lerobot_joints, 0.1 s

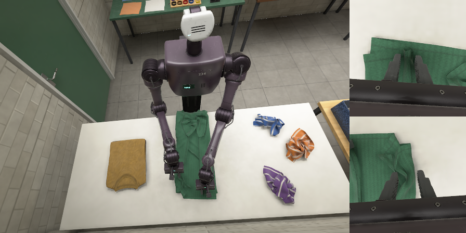R joints 8 3 -14 96 4 -82 11, 559 -150 931, 37 1 -93, 1 -100 0, 35. L joints 32 -9 -26 46 8 -57 21, 653 27 837, 41 -1 -91, -1 -100 0, 25. Torso joints 855. Base. Camera 692 -66 2014, -45 -6 -89, 3 100 -9
{"right_j1.pos": 8.3, "right_j2.pos": 2.8, "right_j3.pos": -14.3, "right_j4.pos": 96.3, "right_j5.pos": 3.5, "right_j6.pos": -82.0, "right_j7.pos": 10.9, "right_grip.pos": 31, "left_j1.pos": 32.5, "left_j2.pos": -9.1, "left_j3.pos": -26.3, "left_j4.pos": 46.0, "left_j5.pos": 7.6, "left_j6.pos": -57.1, "left_j7.pos": 20.9, "left_grip.pos": 23, "t1.pos": 855.1, "forward.pos": 0.0, "left.pos": 0.0, "turn_left.pos": 0.0}

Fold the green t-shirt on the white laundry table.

{"right_j1.pos": 8.3, "right_j2.pos": 2.8, "right_j3.pos": -14.3, "right_j4.pos": 96.3, "right_j5.pos": 3.5, "right_j6.pos": -82.0, "right_j7.pos": 10.8, "right_grip.pos": 31, "left_j1.pos": 29.1, "left_j2.pos": -6.8, "left_j3.pos": -26.7, "left_j4.pos": 56.6, "left_j5.pos": 8.2, "left_j6.pos": -63.6, "left_j7.pos": 19.7, "left_grip.pos": 23, "t1.pos": 855.1, "forward.pos": 0.0, "left.pos": 0.0, "turn_left.pos": 0.0}
